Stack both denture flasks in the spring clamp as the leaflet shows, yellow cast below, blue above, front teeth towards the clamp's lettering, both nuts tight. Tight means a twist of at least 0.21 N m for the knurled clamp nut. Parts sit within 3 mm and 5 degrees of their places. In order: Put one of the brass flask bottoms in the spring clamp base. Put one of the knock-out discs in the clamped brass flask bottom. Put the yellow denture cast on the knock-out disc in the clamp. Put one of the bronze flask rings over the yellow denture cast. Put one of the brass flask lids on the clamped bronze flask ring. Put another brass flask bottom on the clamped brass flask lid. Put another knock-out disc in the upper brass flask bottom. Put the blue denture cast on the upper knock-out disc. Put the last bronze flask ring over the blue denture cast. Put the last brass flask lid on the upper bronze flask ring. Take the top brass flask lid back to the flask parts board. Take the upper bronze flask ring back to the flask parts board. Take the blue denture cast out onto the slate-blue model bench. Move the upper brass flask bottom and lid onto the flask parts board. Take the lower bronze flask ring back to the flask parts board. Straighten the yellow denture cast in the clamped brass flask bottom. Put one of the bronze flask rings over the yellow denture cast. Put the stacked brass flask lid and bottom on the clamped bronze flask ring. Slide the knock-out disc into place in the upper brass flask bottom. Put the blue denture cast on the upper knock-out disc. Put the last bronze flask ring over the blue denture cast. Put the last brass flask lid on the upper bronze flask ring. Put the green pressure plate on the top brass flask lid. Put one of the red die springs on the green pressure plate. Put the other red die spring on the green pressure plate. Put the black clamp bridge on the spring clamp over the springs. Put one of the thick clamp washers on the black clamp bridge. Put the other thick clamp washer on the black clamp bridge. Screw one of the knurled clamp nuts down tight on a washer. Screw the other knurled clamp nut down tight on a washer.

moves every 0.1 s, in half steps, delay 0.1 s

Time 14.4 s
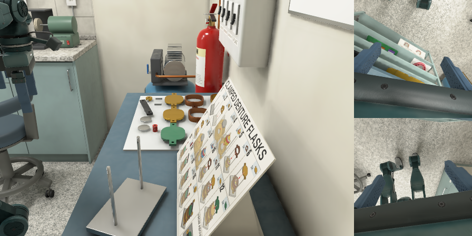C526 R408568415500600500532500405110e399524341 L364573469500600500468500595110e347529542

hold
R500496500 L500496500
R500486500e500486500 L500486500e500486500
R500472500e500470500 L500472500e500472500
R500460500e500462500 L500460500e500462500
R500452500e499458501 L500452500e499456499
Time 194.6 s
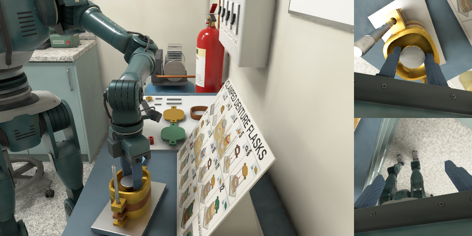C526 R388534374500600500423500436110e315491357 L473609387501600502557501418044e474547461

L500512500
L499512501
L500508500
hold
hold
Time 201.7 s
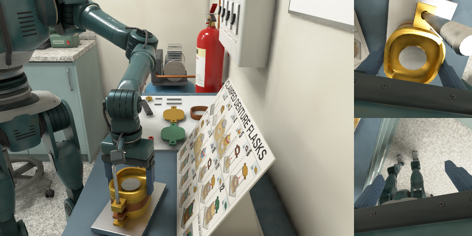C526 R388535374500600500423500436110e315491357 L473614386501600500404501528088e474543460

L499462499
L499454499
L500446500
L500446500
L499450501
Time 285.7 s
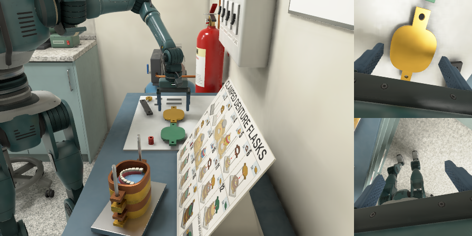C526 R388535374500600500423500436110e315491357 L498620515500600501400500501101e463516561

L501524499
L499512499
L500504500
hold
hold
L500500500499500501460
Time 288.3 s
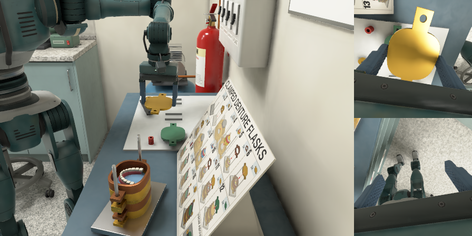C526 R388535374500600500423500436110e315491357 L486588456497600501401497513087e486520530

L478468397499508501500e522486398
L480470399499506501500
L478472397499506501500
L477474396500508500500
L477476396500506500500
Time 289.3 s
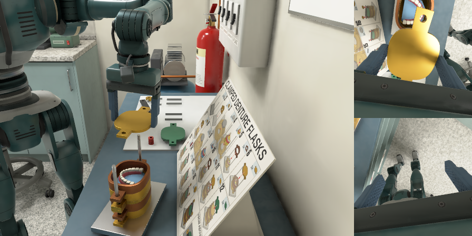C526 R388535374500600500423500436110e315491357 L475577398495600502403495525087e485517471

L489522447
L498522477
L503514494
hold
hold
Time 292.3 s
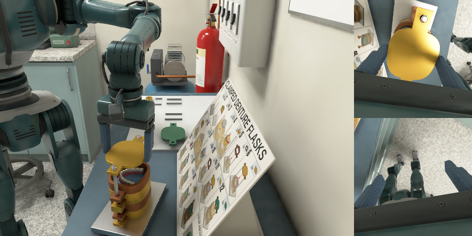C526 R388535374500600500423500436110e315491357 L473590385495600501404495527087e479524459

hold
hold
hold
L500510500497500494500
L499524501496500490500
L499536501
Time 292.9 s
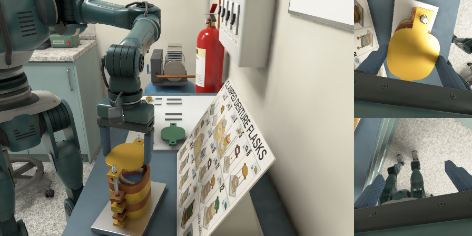C526 R388535374500600500423500436110e315491357 L472592385497600500404497527087e478525459

L500536500499500499500
L500526500
L500512500
L500504500
L499504501
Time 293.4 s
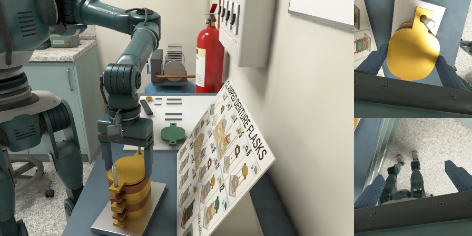C526 R388535374500600500423500436110e315491357 L473601385500600499404500528087e478529459

hold
hold
L500502500500500500510
L500502500500500500509
hold
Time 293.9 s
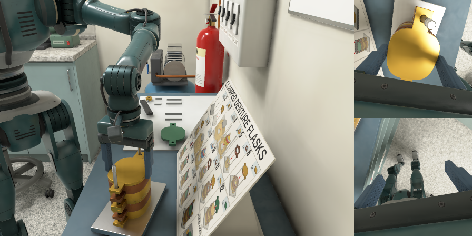C526 R388535374500600500423500436110e315491357 L473601385500600499404500528092e478529459

hold
L500494500e501490499
L500482500
L505472517
L512470546500496500500
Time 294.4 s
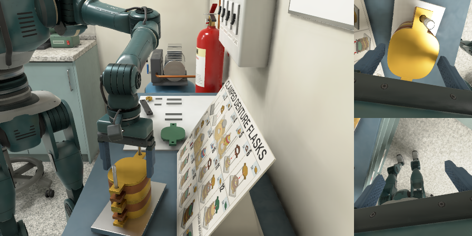C526 R388535374500600500423500436110e315491357 L472600385500600499404500528096e478528459

L521482573500494500500
L528502592500494500500
L530516600501492499500
L530522600503490500500
L529524599501490501500
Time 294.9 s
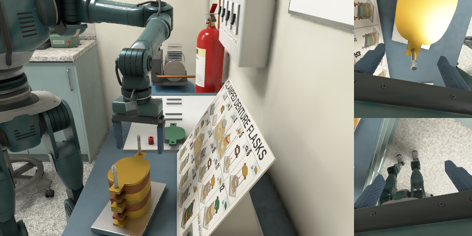C526 R388535374500600500423500436110e315491357 L478597405501600498403501522096e488525479

L530526600501490501500
L530528600501490501500
L529530599500490500500
L529530599501490499500e495496586
L530528597503488500500e491490582
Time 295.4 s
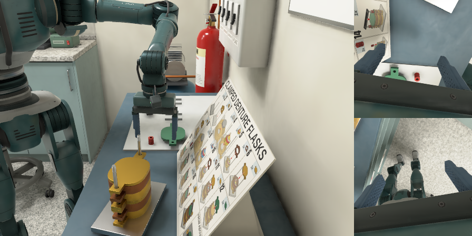C526 R388535374500600500423500436110e315491357 L486604433500600499401500513096e491526506

L530528597501490501500
L529528599500492500500
L528526594500492500500
L526520587500492500500
L521516570501494501500
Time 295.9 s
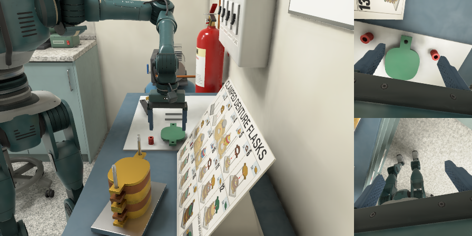C526 R388534374500600500423500436110e315491357 L494612461500600499400500504096e486525529

L515508546
L509504524501498499500
L504500510
L500500503
hold
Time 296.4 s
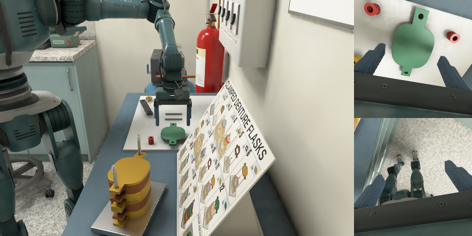C526 R388535374500600500423500436110e315491357 L497614473500600500400500500096e482523537

hold
hold
hold
L500500497
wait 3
L501512501500502500506
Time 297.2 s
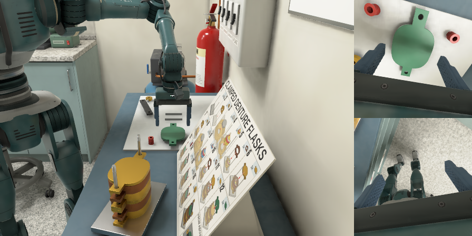C526 R388535374500600500423500436110e315491357 L497614472500600500400500500096e483524537

L501524501
L500534500
L500538500
L500534500
L500524500
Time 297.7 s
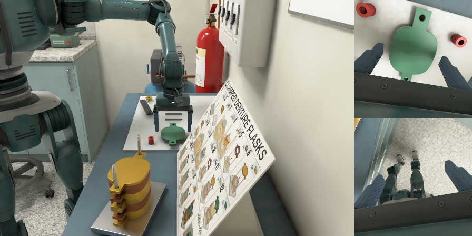C526 R388535374500600500423500436110e315491357 L497621473500600500400500501102e484525534

L500512500
hold
hold
hold
L500500500500500500460
L500500500500500500460
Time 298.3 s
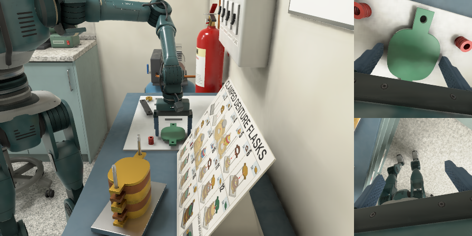C526 R388535374500600500423500436110e315491357 L497625473500600500400500502102e484527533

L500500500500500500460
L500500500500500500460
L500500500500500500490
L500500500500500500490
L500494500500502500490
L500482500
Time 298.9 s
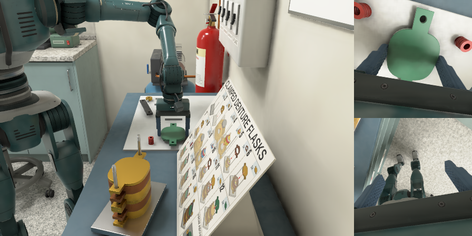C526 R388535374500600500423500436110e315491357 L497625473500600500400500502087e484527533

L496462487
L490442468499502501500
L485428448500504500500
L480426434501506501500
L477430426501506501500e520488451
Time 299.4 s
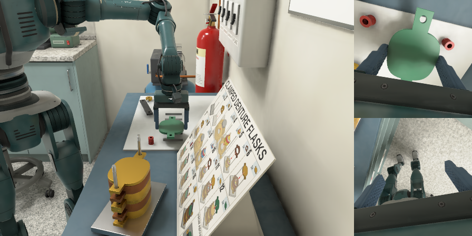C526 R388534374500600500423500436110e315491357 L496613466500600500400500504087e485525533

L479432424500506500500e519488447
L477434423499508501500e518488445
L473438421500508503500e518484434
L475440420501508501500
L476440418501508501500
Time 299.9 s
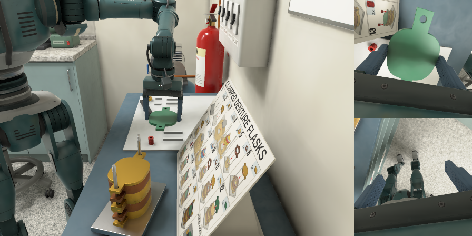C526 R388535374500600500423500436110e315491357 L490596445498600500401498510087e490521517

L475444417499508501500
L473446416499508501500
L473448416501508501500
L474450413500508500500
L472456411499508501500
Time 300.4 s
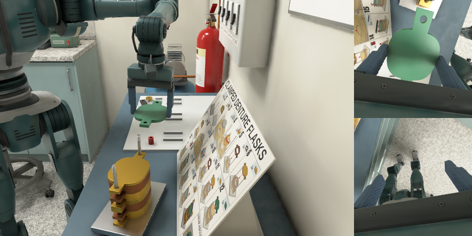C526 R388534374500600500423500436110e315491357 L483581421497600501402496517087e491517495

L472462408499508501500
L472472406500506500500
L470484403499506501500
L475506414499506501500
L481536436500504500500
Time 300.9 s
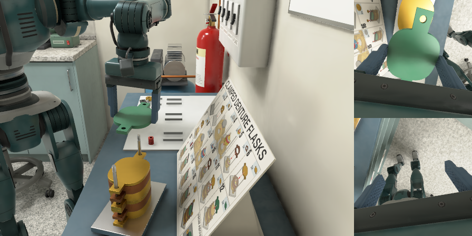C526 R388535374500600500423500436110e315491357 L475573395495600501403495524087e484515469

L487546460500502500500
L495538483500502500500
L502522496
L501508501
hold
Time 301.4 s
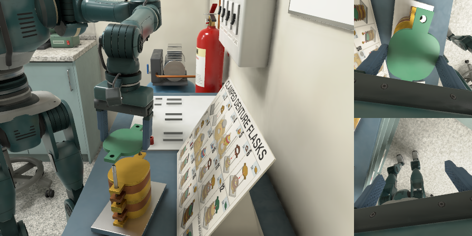C526 R388535374500600500423500436110e315491357 L472582385495600502404495527087e479520459

hold
hold
L503498500
L503500500499500499500
L500504500
L500508500
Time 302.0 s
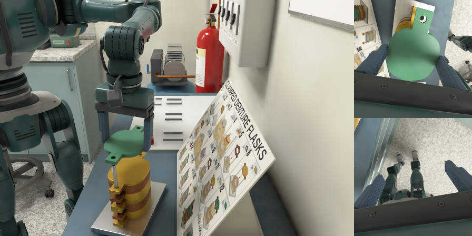C526 R388535374500600500423500436110e315491357 L473583385495600501404495527087e479520459

L500510500
L500508500
L499506501
L499506501
L500504500
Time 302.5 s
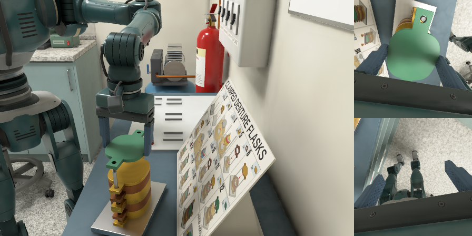C526 R388535374500600500423500436110e315491357 L473586385496600501404496527087e479522459

hold
hold
L500504500
L500512500499500499500
L501518501
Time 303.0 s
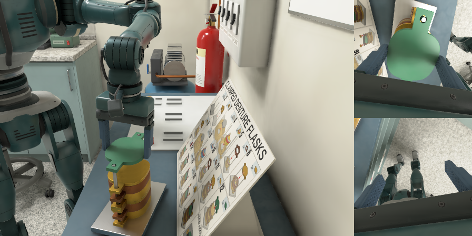C526 R388535374500600500423500436110e315491357 L472588385496600501404496527087e478522459

L501516501
hold
L501500499
hold
hold
L500510500499500496500
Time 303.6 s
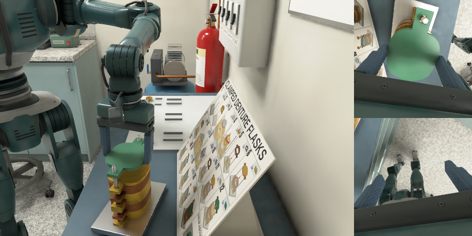C526 R388535374500600500423500436110e315491357 L472591385496600501404496527087e478524459

L500524500496500490500
L500530500
L500524500
L499518501
L500510500
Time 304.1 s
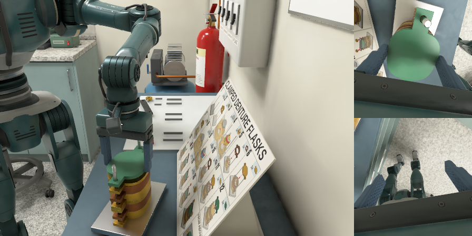C526 R388535374500600500423500436110e315491357 L473597385500600499404501527087e478527459

L500506500
L500502500
L500500500
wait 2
L500504500500500500510
L500504500500500500509
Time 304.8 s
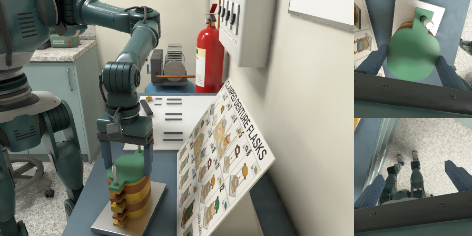C526 R388535374500600500423500436110e315491357 L473599385501600499404501527087e478528459

hold
hold
L499494501
L499480501
L502472517500496500500
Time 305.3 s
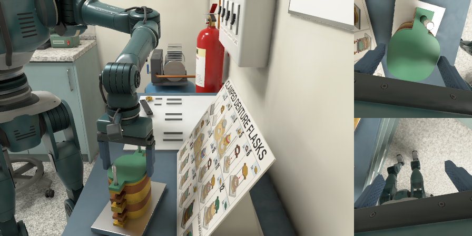C526 R388535374500600500423500436110e315491357 L472599385501600499404501527096e478528459

L505472547500488500500e529474546
L507486575500482500500
L508506594501476501500
L510524602501472501500
L510530602501468501500
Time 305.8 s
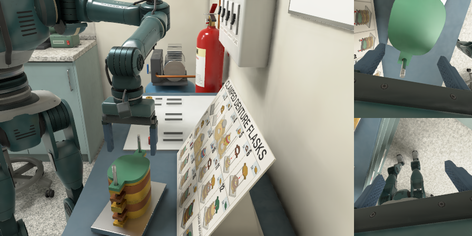C526 R388535374500600500423500436110e315491357 L474595400501600499401501514096e486523473

L509532604501466501500
L507534602503466500500
L509536601503466500500
L510536599501466501500
L510536599501466501500
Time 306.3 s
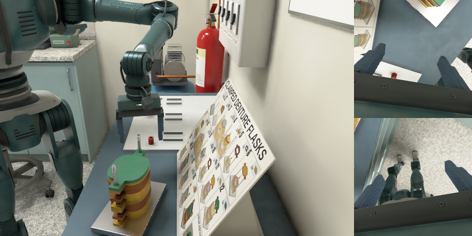C526 R388535374500600500423500436110e315491357 L476604428501600499402501482096e491526499

L509536601501468501500
L508532597501472501500
L509526590500478500500
L507520572500484500500
L504512548501490501500
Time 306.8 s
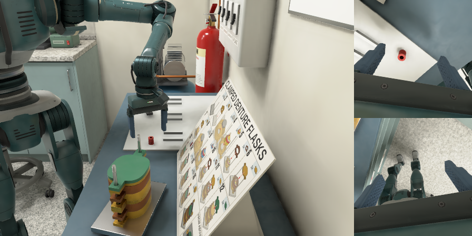C526 R388535374500600500423500436110e315491357 L478613456500600500410500456096e488527524

L502504526
L501500510500498500500
hold
hold
hold
